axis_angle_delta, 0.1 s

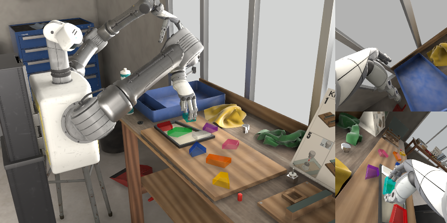R 548 17 87, -1 -4 -100, -15 -99 4, 49, tips 13 18 134, 26 83 135, 7 82 135, -11 46 60. L 663 381 332, 0 0 -100, -100 0 0, 104, tips 9 10 133, 25 -112 135, 6 -113 135, -11 -113 131. Camera -117 -1180 688, 39 83 -39, 90 -44 -4

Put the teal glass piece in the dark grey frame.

right position: -4.9 -5.0 -0.1; rotation: -0.05 0.10 0.99 7.0; gripper: 3.4; thumb: 0.1 2.0 -0.3; index: -0.1 -1.0 -0.2; middle: 0.0 -1.1 -0.3; ring: 0.0 -0.1 0.1
left position: 0.0 0.0 0.0; rotation: 0.75 -0.64 0.17 0.1
